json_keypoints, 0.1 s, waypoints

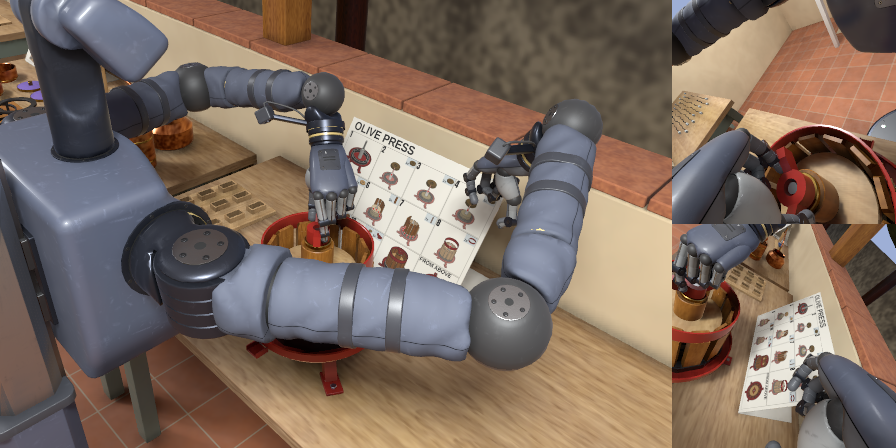R 540 -310 322, 0 0 -100, 34 94 0, 37, tips 15 11 113, 15 83 113, 6 44 74, -10 40 66, -21 39 60. L 386 -87 257, 0 1 -100, 56 83 0, 32, tips 24 -14 124, 13 -79 125, 6 -44 69, -9 -41 62, -21 -40 56. Base. Camera -214 -695 833, 60 57 -56, 71 -70 4
{"right": {"points": [540.4, -309.8, 442.4, 530.4, -336.8, 322.4, 550.0, -283.0, 322.3], "thumb": [14.8, 10.9, 112.8], "index": [14.9, 82.7, 113.2], "middle": [6.2, 43.6, 74.4], "ring": [-9.7, 39.9, 66.2], "little": [-21.1, 38.6, 59.9]}, "left": {"points": [386.5, -87.5, 376.9, 400.8, -65.4, 257.0, 371.5, -108.2, 256.8], "thumb": [23.6, -14.5, 124.4], "index": [13.3, -78.8, 125.1], "middle": [6.3, -43.8, 69.0], "ring": [-9.5, -41.3, 61.7], "little": [-21.2, -40.0, 55.9]}, "base": [0.0, 0.0, 0.000]}

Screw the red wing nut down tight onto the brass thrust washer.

{"right": {"points": [540.5, -310.0, 442.7, 530.1, -336.8, 322.6, 549.8, -282.7, 322.7], "thumb": [14.5, 10.0, 112.8], "index": [15.0, 82.1, 112.6], "middle": [6.3, 43.7, 73.8], "ring": [-9.8, 39.8, 66.1], "little": [-20.9, 38.6, 59.9]}, "left": {"points": [386.3, -87.5, 387.5, 399.1, -63.6, 267.6, 372.5, -110.0, 267.4], "thumb": [15.4, -13.2, 124.4], "index": [15.4, -78.9, 125.7], "middle": [6.3, -43.8, 70.5], "ring": [-10.0, -40.8, 62.2], "little": [-21.1, -39.9, 56.4]}}
